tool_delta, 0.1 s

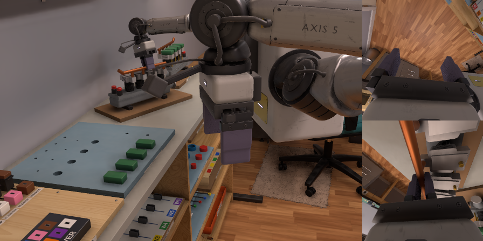R -158 399 1643, 18 96 -21, -64 27 72, 12. L 52 237 518, 0 100 0, -16 0 99, 94. Base. Camera 1476, -2 37 93, 100 5 0

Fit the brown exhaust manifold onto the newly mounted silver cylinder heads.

R500500502500500500488 B500500500
